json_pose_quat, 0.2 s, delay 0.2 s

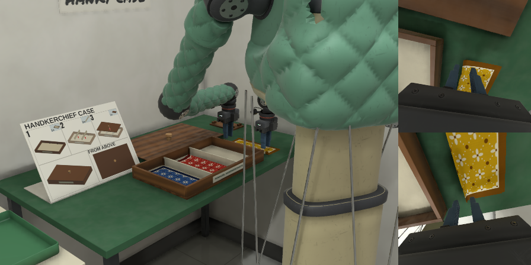R 612 -176 49, 0 0 -100, 49 -87 0, 26. L 798 -72 50, 1 0 -100, 49 -87 0, 26. Base. Camera -1038 705 726, 90 -31 -32, -33 -94 -1
{"right": {"position": [0.612, -0.176, 0.049], "rotation": [0.002, 0.967, 0.253, 0.002], "gripper": 0.026}, "left": {"position": [0.798, -0.072, 0.050], "rotation": [0.000, -0.968, -0.253, -0.003], "gripper": 0.026}, "base": [0.000, 0.000, 0.000]}

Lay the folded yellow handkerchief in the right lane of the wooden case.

{"right": {"position": [0.612, -0.176, 0.058], "rotation": [0.001, 0.967, 0.254, 0.001]}, "left": {"position": [0.797, -0.071, 0.058], "rotation": [0.001, -0.968, -0.253, -0.002]}}
